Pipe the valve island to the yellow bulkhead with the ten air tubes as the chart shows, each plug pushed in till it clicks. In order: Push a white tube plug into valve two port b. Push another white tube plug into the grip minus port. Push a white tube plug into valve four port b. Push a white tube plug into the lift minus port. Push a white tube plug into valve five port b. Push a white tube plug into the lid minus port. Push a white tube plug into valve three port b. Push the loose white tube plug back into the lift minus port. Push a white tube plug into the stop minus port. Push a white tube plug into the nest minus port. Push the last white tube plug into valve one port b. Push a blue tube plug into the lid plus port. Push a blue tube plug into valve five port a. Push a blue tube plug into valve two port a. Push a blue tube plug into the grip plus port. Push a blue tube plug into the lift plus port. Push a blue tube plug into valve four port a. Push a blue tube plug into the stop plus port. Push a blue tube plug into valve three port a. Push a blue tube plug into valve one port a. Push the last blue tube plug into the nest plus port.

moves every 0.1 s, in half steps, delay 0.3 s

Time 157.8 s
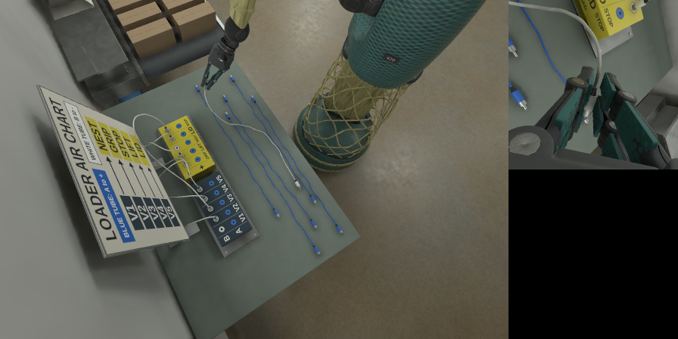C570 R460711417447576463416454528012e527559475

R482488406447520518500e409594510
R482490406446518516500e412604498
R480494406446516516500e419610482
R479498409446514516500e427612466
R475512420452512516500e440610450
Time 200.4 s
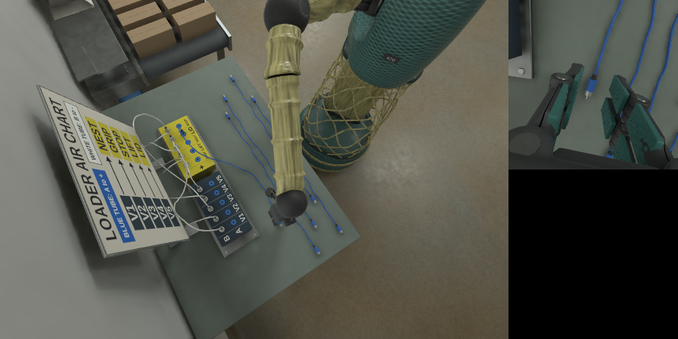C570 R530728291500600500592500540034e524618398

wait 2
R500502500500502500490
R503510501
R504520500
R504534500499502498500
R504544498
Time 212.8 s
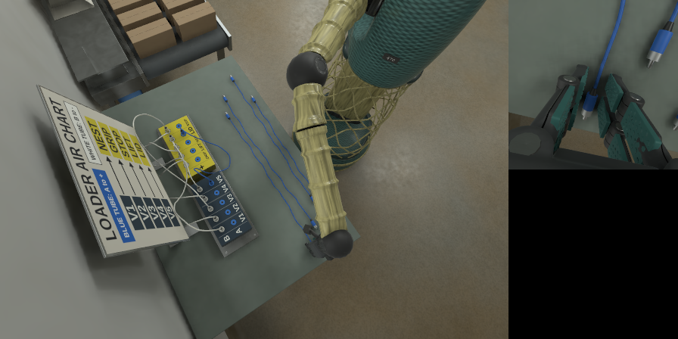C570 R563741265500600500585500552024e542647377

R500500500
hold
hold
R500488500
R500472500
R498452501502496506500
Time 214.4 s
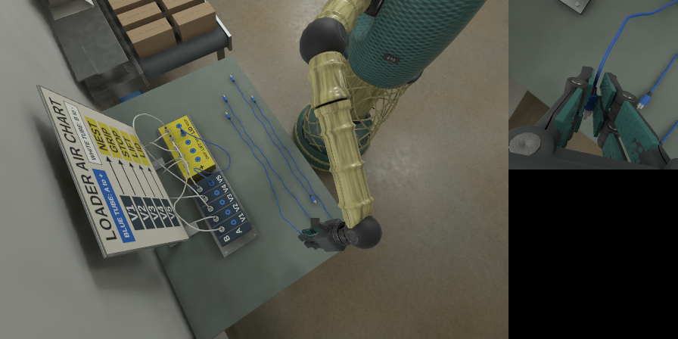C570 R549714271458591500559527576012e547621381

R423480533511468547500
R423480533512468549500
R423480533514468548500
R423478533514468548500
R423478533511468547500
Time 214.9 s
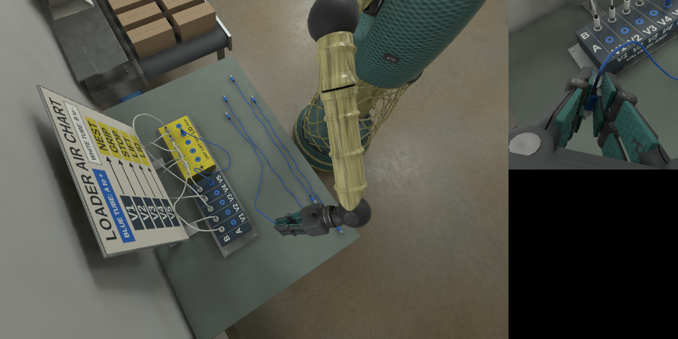C570 R528707280424564489517535592012e549608386

R421482533511468547500
R419484534514468548500
R419498534513470547500
R422518531511472541500e498520490
R438542524507478532500e494540481
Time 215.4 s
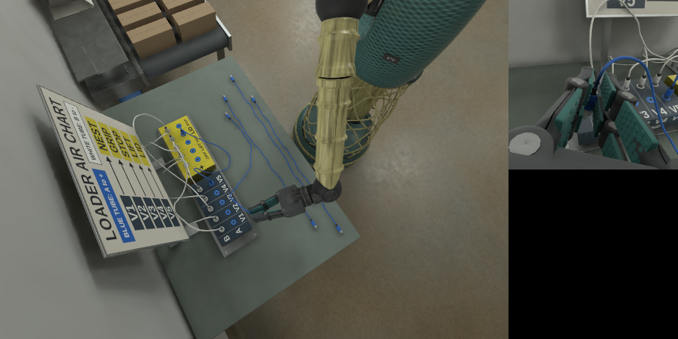C570 R506702289409528469474522594012e552599390

R459560515505486522500
R477560507502494510500e468556485
R489552505e454550498
R496534502500500500500e466534501
R498522501
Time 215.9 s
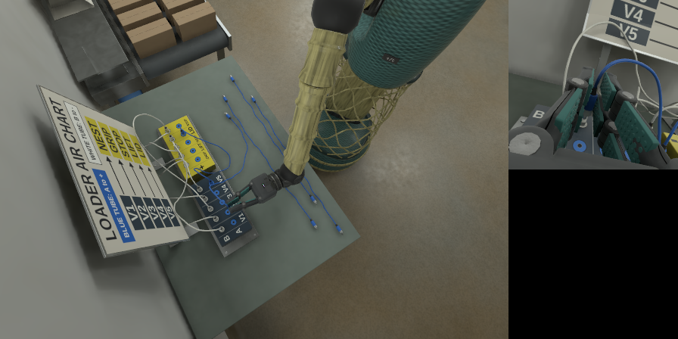C570 R488709296414501449449501586012e550606387

R502510499
hold
hold
hold
R503508501
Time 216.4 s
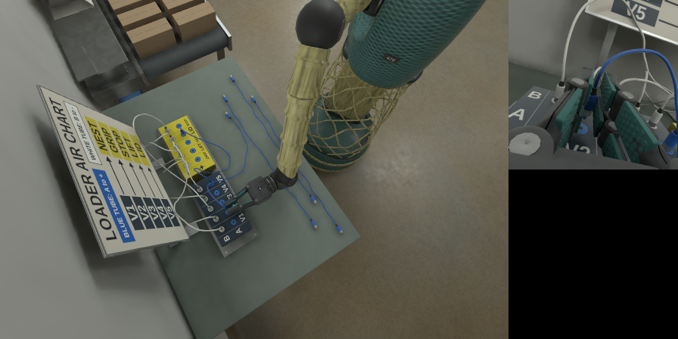C570 R486718296414500449449500586012e543615386

R503516501
R503518501
R500514500
R500512500
R500516500
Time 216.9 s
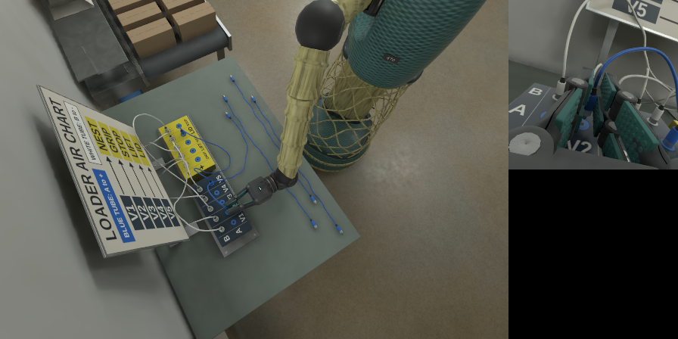C570 R487720296414500449449500586012e543616386

R503522501
R503528501
R501526502
hold
R501506502
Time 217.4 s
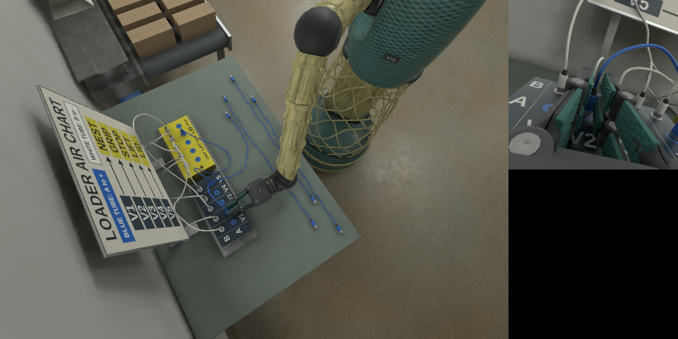C570 R487723296414499449449500586012e542620384

R503496501
hold
R503498501e506498498
R503500501
hold
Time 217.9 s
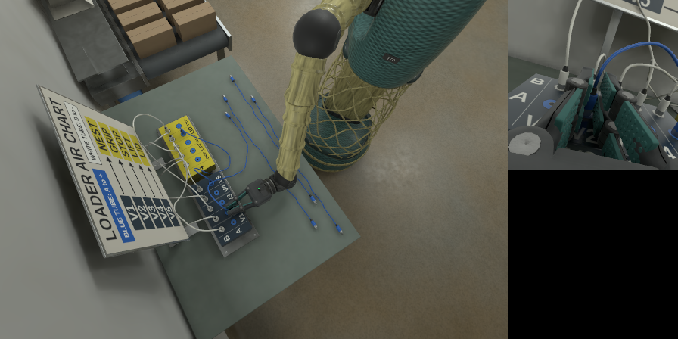C570 R486724296414500449449500586012e542620384

hold
R503500501500500500510
R503500501500500500509
hold
hold
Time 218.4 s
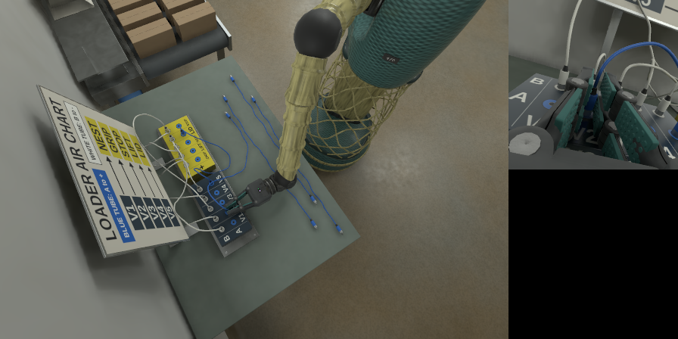C570 R486724296414500449449500586012e543620384

R504498505
R515494509
R529484516
R546472526
R555448533500500500513e504444524
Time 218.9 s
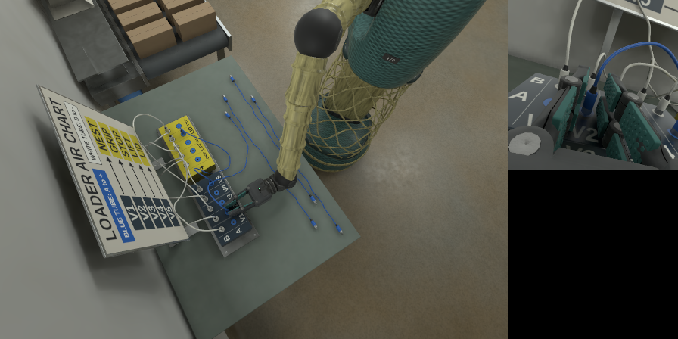C570 R487724297414500449449500586021e543619384

R555420533e507422536
R544406542508494499500e513398551
R530410557523482497500e508378575
R510432574533474495500e495378596
R491464591540468492500e479392609
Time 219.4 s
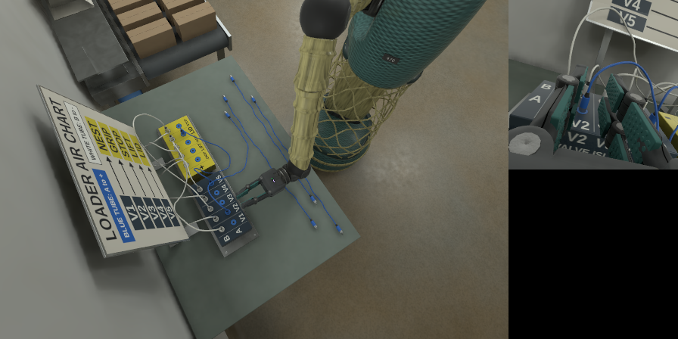C570 R499713304414500448448500586033e545606389

R478494598544466492500e471410610
R476508597546466491500e467428607
R476514593548466491500e469438606
R476516593548466491500e473446605
R477516594548466491500e478452603
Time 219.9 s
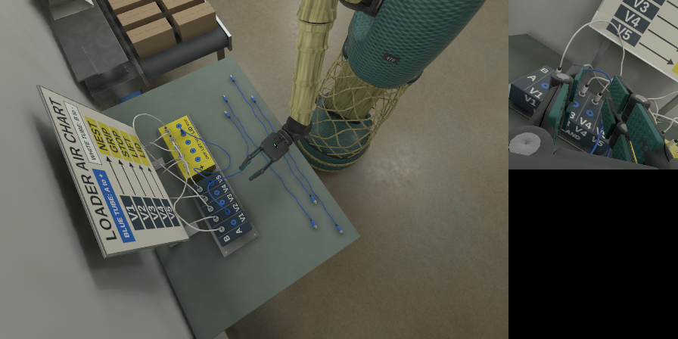C570 R501699325430523432429479567034e542577414

R476516593548466491500e483458598
R478516592549466492500e486466591
R477514590547466493500e487474583
R475514591548466491500e488480575
R474516593549466492500
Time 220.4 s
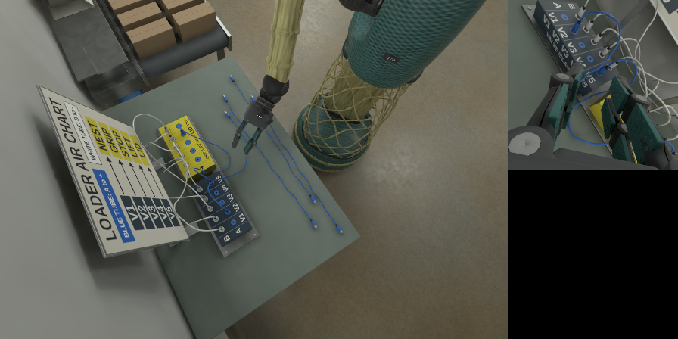C570 R495703350456558431411464527034e535563442

R475514595549466492500
R477516594549468492500
R474520593549468492500
R476528593548468491500
R478540581544468490500
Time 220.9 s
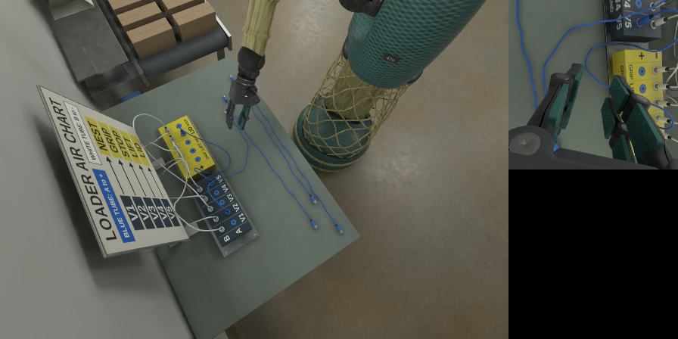C570 R489708375480586453407468481034e531558462

R482556560540472492500e468534466
R490564537532480493500
R497562514524484494500
R502546504514490498500
R503530501508496499500
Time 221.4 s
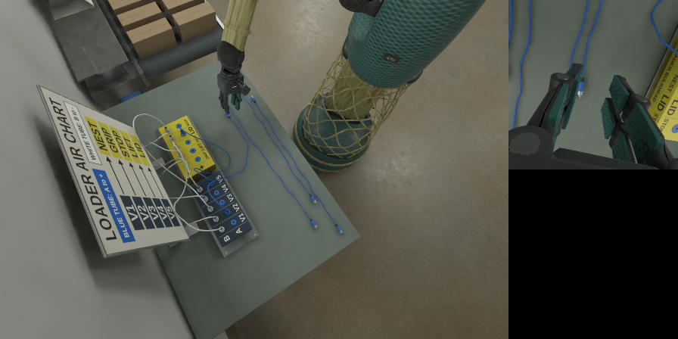C570 R484717398496599488417490445034e525563463

R500514500
hold
R500500500
hold
hold
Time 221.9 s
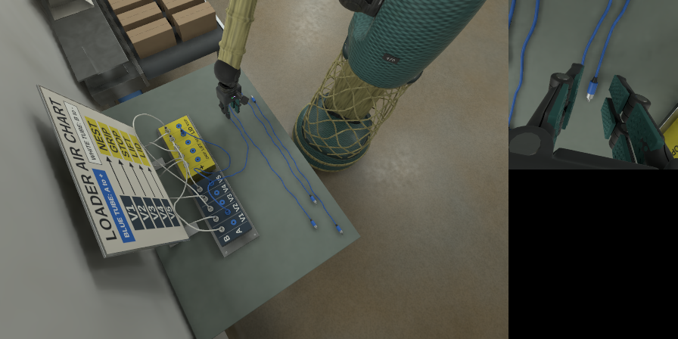C570 R483729400500600500421500438034e521570453

R500498500500498500500
R500500500500498500490
R500510500
R498520501
R496536502
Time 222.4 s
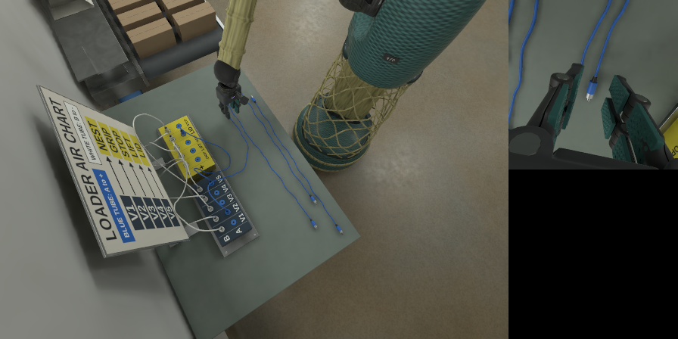C570 R483729400500600500422500438034e520570453

R494546502e477530481
R496542502e480528483
R499530503e487520486
R501520502e492514491
R502512499e495510493
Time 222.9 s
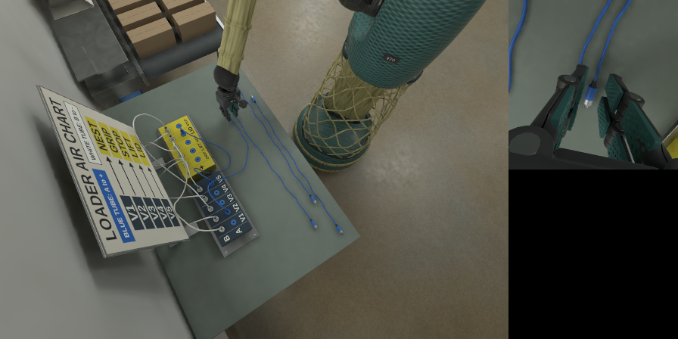C570 R482736400500600500422500438024e517575449

R500506500e496504495
R500502500e499502498
R500502500500500500476e499502498
Re499502498
hold
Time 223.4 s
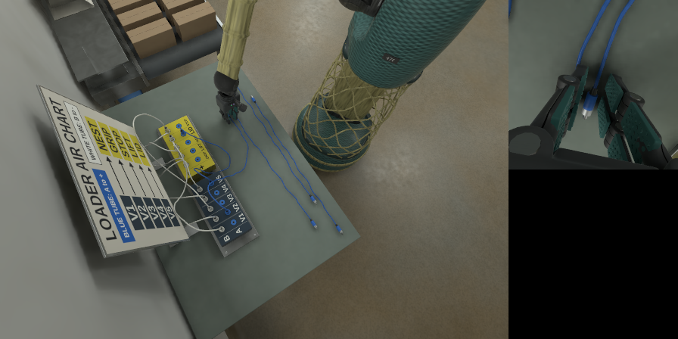C570 R482741400500600500422500438024e515578447

hold
hold
hold
R502488499
R502474499498502501500
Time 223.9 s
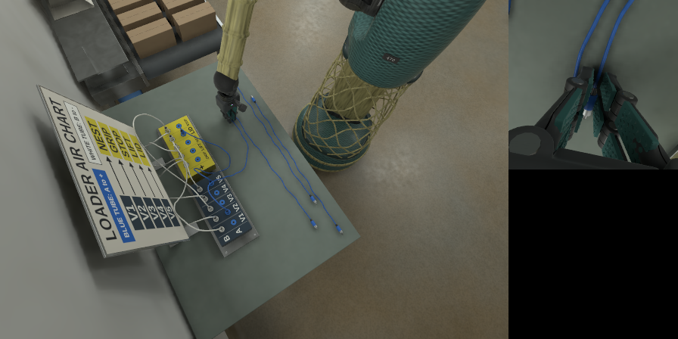C570 R482742400500600500422500438012e515578447

R499456498493506503500
R498442496487512505500e521460545
R498434490475522508500
R494434481465528510500
R489438474460532513500
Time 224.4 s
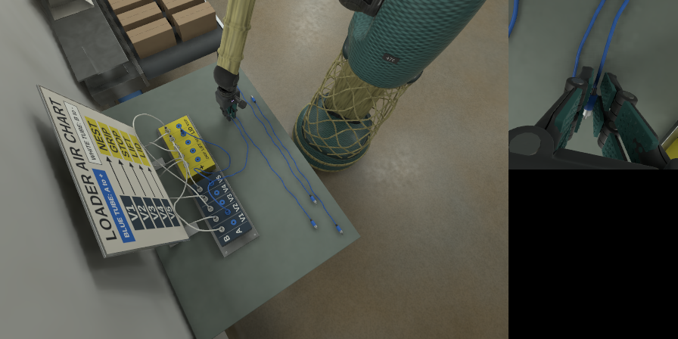C570 R481735400498600496420497440012e517574450

R486442467458536513500
R481450460457536512500
R481458454455536512500
R477466451453536511500
R476470447453536511500e487510499
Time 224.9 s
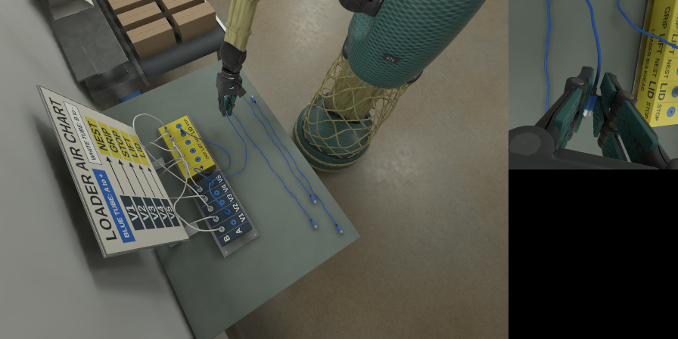C570 R478718393482592465408472472012e524563464

R475476446453534511500e480518484
R476480443453534511500e472528479
R477480445453534511500
R477480445453534511500
R477480445452532509500
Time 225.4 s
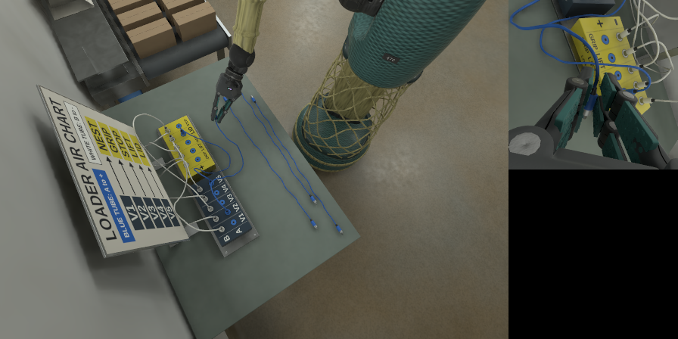C570 R472709379458568440410461519012e522564466

R476482443450532510500e449562467
R473484442451532512500e452570453
R474488437451532512500e453578444
R474502437451530512500e453592435
R474518439453528511500e459602424
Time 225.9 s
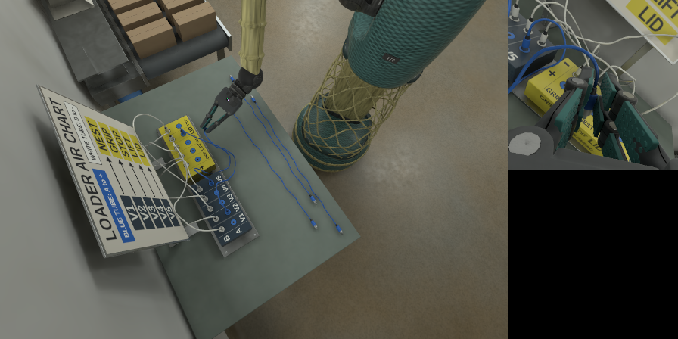C570 R464703364432534435426473562012e512576459

R479540450463522509500e468600424
R484554463473514507500e476594432
R493556479484506504500e483574449
R498552490e490550467
R500538496500500500500
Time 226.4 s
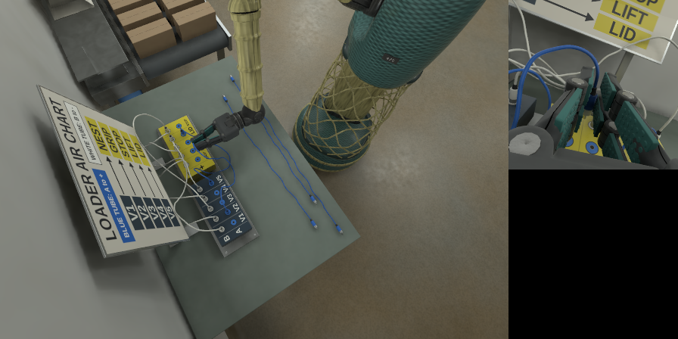C570 R457708349415503447447497585012e501599442

R501524497
hold
R500502500
hold
hold
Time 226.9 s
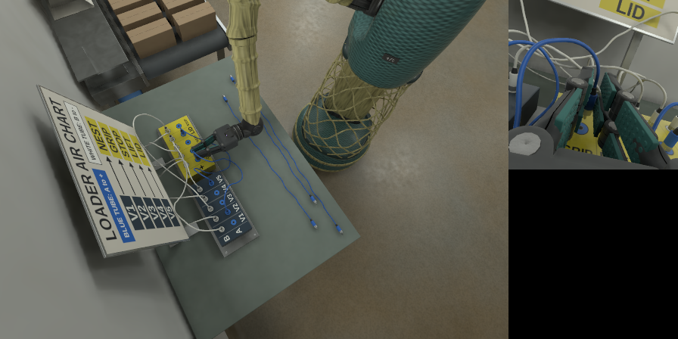C570 R456718347414500449449500586012e498612433

hold
hold
hold
hold
hold
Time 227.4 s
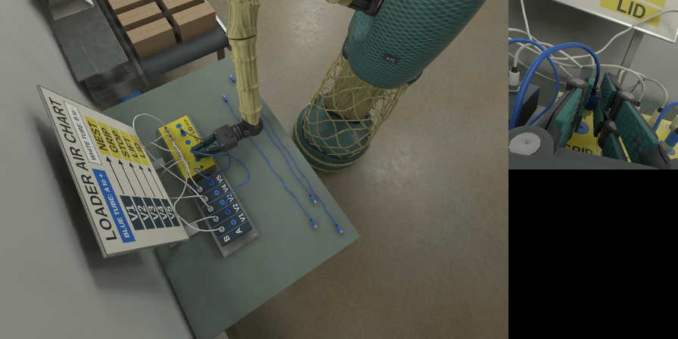C570 R456718347414500449449500586012e498613433

hold
R504508500
R504516500
R504516500e491518499
R502512499e485520511
R500512500e482524514
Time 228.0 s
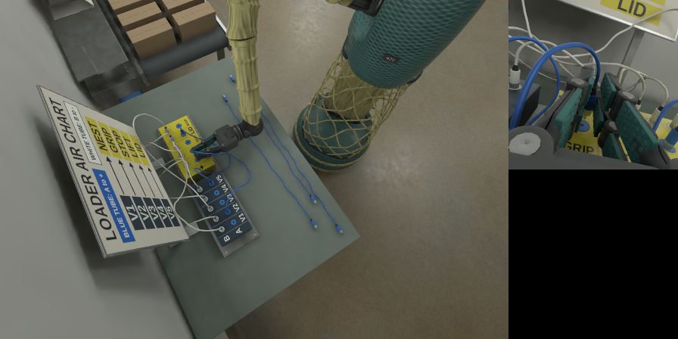C570 R456720347414500449449500586012e498613433

R501516502e482526514
R503522501
R503528501
R502526499
R502516499
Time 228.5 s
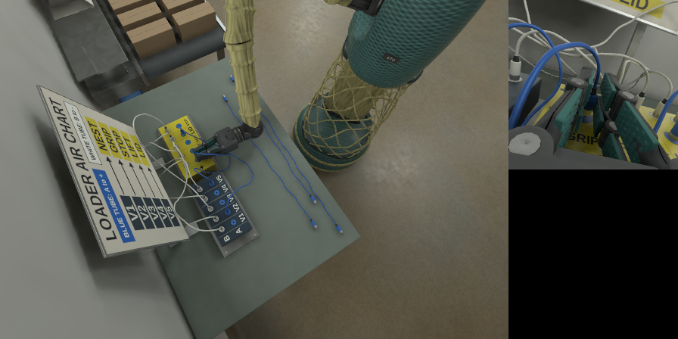C570 R456723347414499449449500586012e494619435

R500506500
R500496500
hold
R503500501
hold
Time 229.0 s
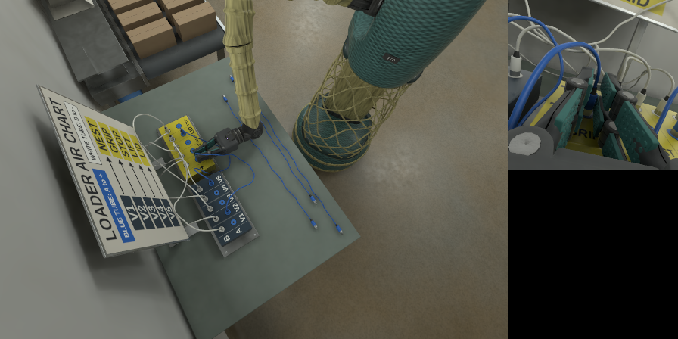C570 R456724347414499449449500586012e494621434

hold
R502500499500500500510
R502500499500500500509
hold
hold
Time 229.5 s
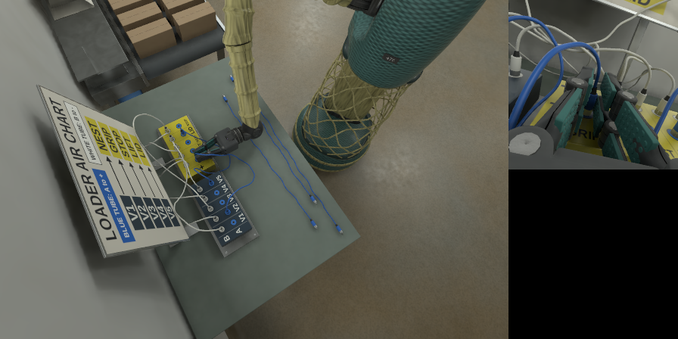C570 R456724347414500449449500586012e494620435

R508496503
R517492510
R531484517
R547470528e504470516
R555446533500500500513e510450524
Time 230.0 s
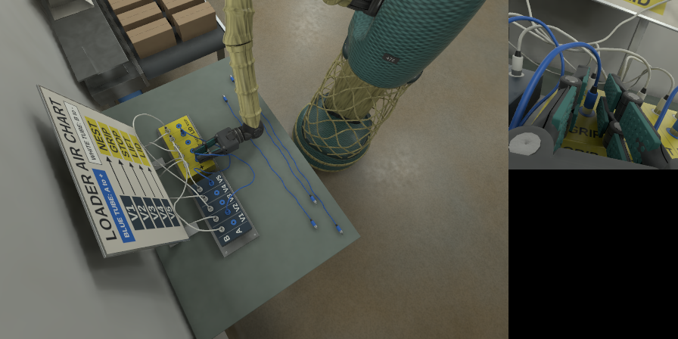C570 R457724347414500449449500586021e494620435

R558416534e513430540
R548412536508494499500e504428572
R532430539521486498500e485444615
R521446543527480497500e484450631
R515464550533476495500
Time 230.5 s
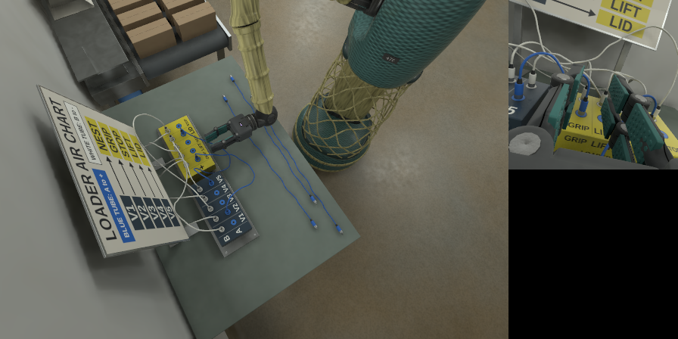C570 R471710355415501448448499585034e496609442

R513480557539474494500
R512494564542474496500
R508506570547474493500e552416576
R502514573552474489500e570406553
R502516571552476489500e582402529
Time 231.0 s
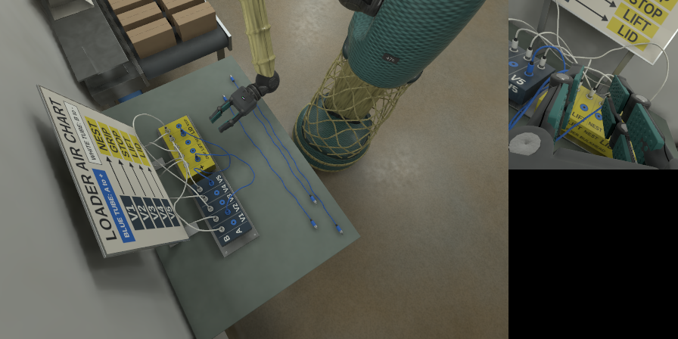C570 R476699369428522434431478569034e496591472

R504514570554476490500
R504516570556478489500
R502516571555480487500
R501514569555480486500
R502516571554480484500
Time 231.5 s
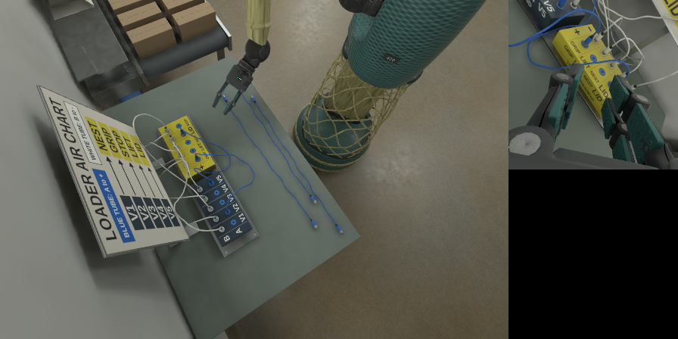C570 R477704389447558438415459533034e514568485

R502520571552478480500
R501524569550476479500
R502534571548472475500
R502544560543472473500
R500556541537474476500
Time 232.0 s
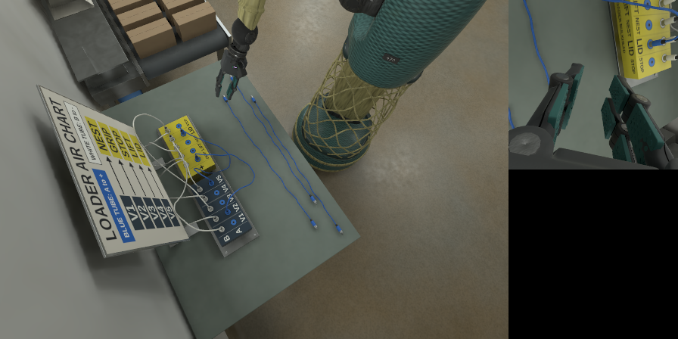C570 R478709409469589466406465495034e535553473

R501562523532478478500
R501558508525484483500
R501544502517490489500
R502528499508494494500
R502516499
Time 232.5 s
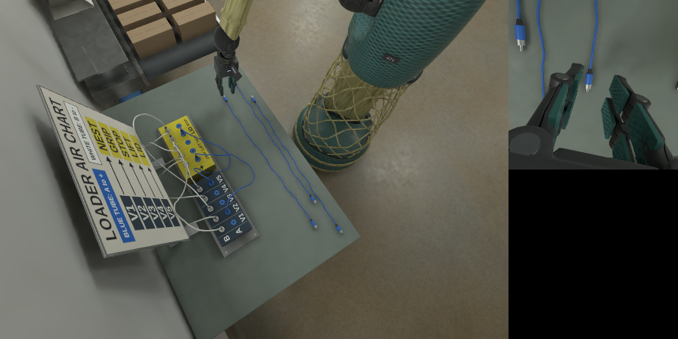C570 R478723421495600494407494464034e532559458

hold
R502500499500500500500
hold
hold
R499510498500498500490
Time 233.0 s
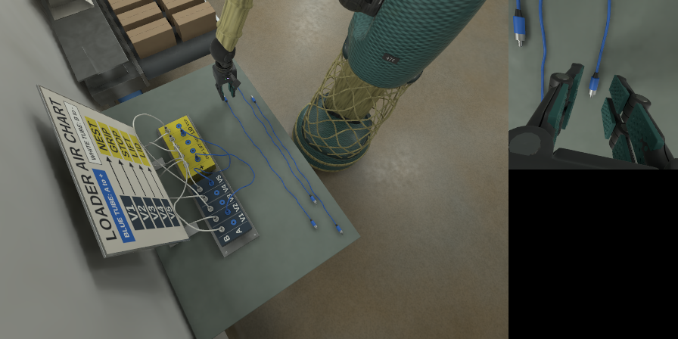C570 R478729421500600500408500460034e527565451

R499522498500496500500
R498536496500492500500
R498542496499488498500
R498540496499490498500e467530499
R499532498e475524497
R500522500501498502500e484516494
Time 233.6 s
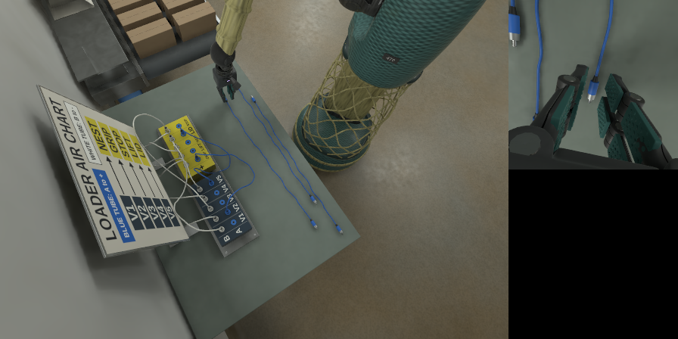C570 R478734421500600500410500457024e524568449

R502514499e491510495
R502506499e497506497
Re500502500
hold
R500500500500500500476
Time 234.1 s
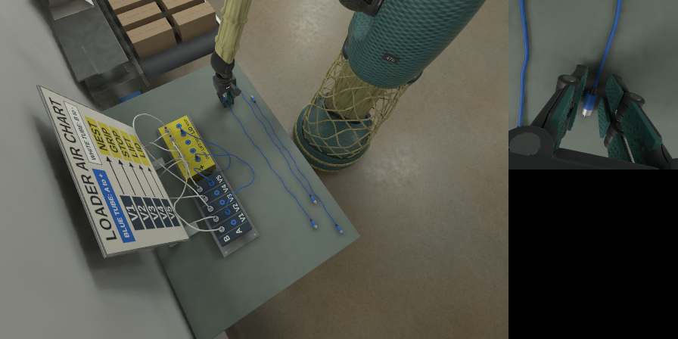C570 R478742420500600501412500453024e518574448

hold
hold
hold
hold
hold
hold
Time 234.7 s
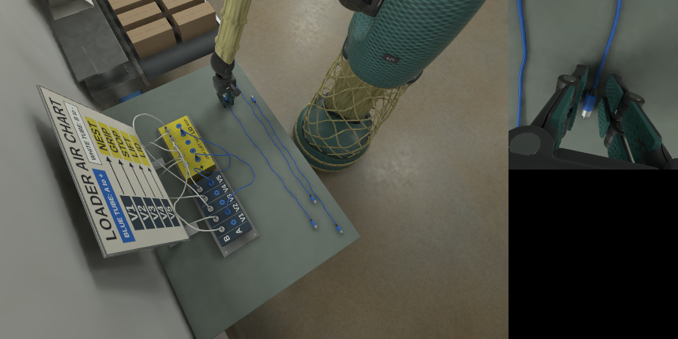C570 R478742420500600500412500453024e518574448

hold
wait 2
R502486499
R502472499498502501500
R502454499494506502500
R500440496490510507500
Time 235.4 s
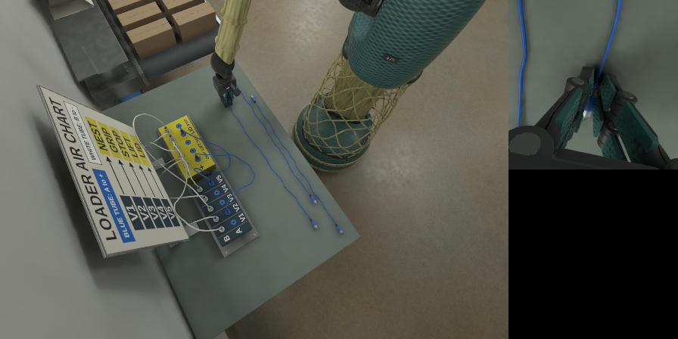C570 R478742420500600500412500453012e518574448

R495430487479518513500
R493428477472526516500
R486432467465532519500
R481440456461534521500
R480450448458536520500
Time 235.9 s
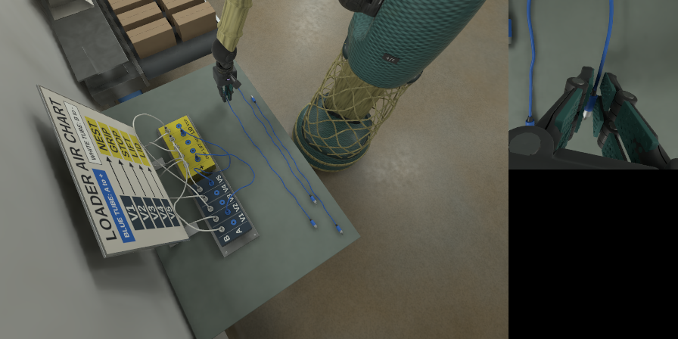C570 R477729419494599491408491461012e525565457

R477460440458536520500
R474470437458534518500
R472476434456534519500
R474480433456534519500e443540530
R474480433455532517500e435550525
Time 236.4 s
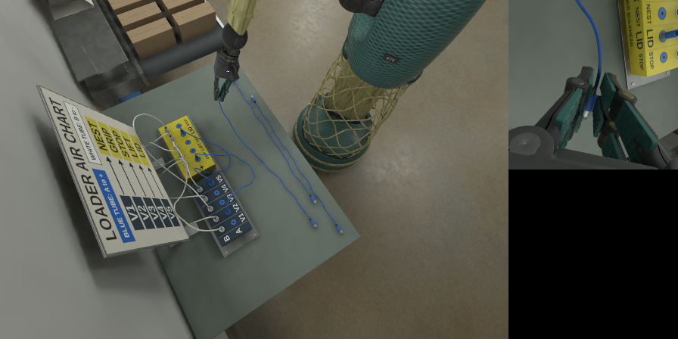C570 R472713406469588463406467500012e528558472

R475480430453530518500e426564525
R473480431451530517500e421576518
R473482431449528517500e419586508
R473480431449526517500e422592494
R475482430449524517500e426596479
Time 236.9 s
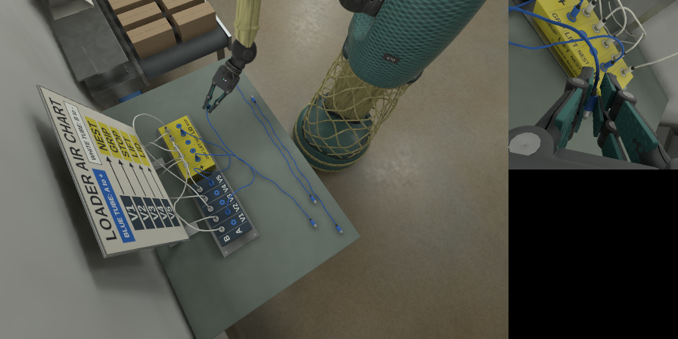C570 R465707388443562446418462544012e514569480

R472486429449522517500e438596457
R473502431451520517500e457586425
R476516432454516515500e467586412
R482536442464512513500e469590417
R486556461473508509500e476588428
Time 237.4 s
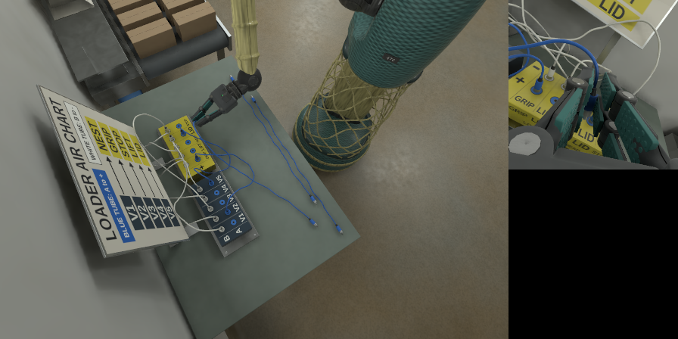C570 R456702369421525443439481577012e495592474

R491560478483504507500e485570443
R495554489
R500538496
R502526499
R502514499
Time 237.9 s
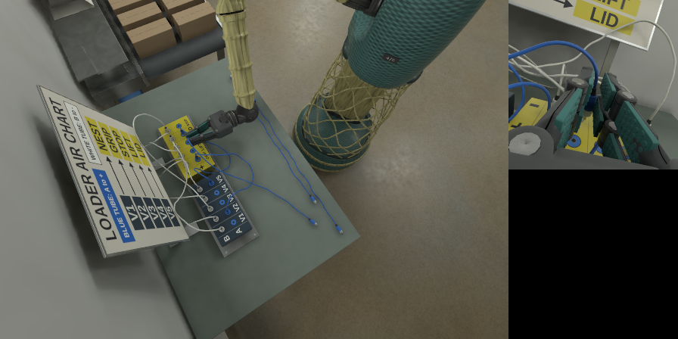C570 R451712357414500449449500586012e489614454

hold
hold
hold
hold
hold
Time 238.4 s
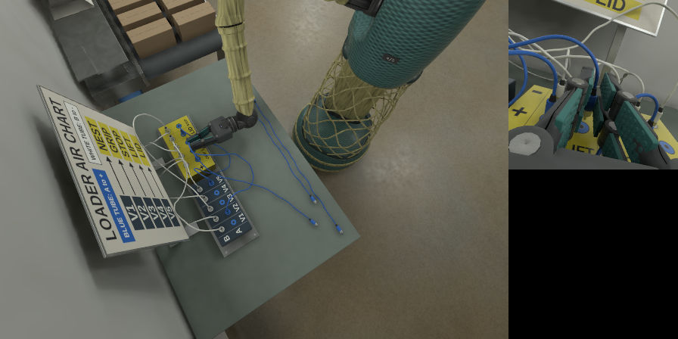C570 R450718356414500449449500586012e488619451

R500506500
R500514500
R500514500
R502512499
R503514501
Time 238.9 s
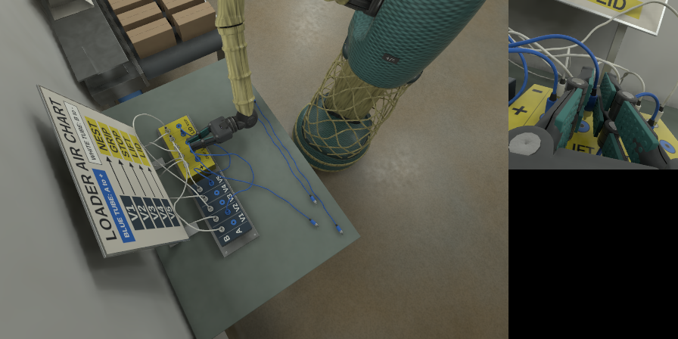C570 R450719356414500449449500586012e488619451

R503516501
R500522500
R500526500e501512487
R500524500
hold
